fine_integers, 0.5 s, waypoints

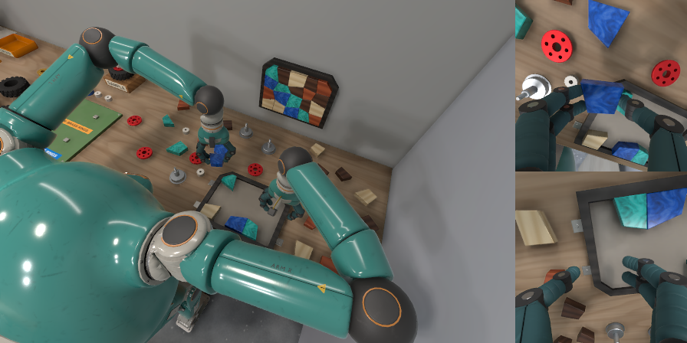R 307 -355 962, 1 0 -100, 7 100 0, 55, tips 0 -37 145, 12 36 146, -12 36 146. L 384 -100 973, 1 -1 -100, 40 -92 1, 41, tips 0 30 145, 12 -30 146, -12 -25 146. Base. Camera -35 -387 1610, 55 18 -81, 41 -91 7
30667,-35505,96195,1165,31286,72,5531,0,-3669,14505,1152,3577,14634,-1152,3567,14639,38410,-10005,97296,30669,6434,123,4053,0,2998,14518,1151,-2993,14646,-1152,-2536,14629,0,0,0

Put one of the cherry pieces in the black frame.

27185,-46354,96191,12827,28603,74,5565,0,-3698,14509,1152,3629,14639,-1152,3549,14643,32401,-14713,94459,31165,-2426,87,2590,0,1925,14259,1151,-2086,14494,-1152,-1778,14453,-7,-3,0
